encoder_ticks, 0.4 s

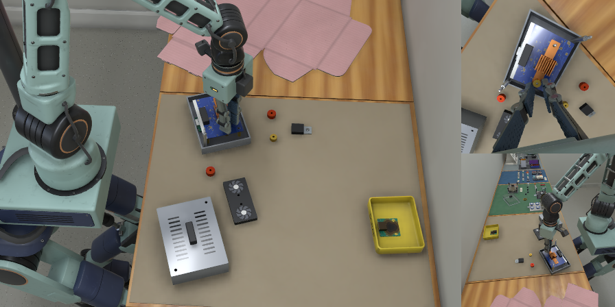R joints -57 9 -37 128 7 46 -132, 354 137 62, 0 0 -100, 53 85 0, 18. Torso joints 238. Base. Camera 417 -712 1176, -4 56 -82, 100 6 -1
1394,2146,1629,3500,2129,2566,543,18,238,0,0,2048

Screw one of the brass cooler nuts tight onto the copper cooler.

1388,2144,1623,3503,2125,2564,700,0,238,0,0,2048
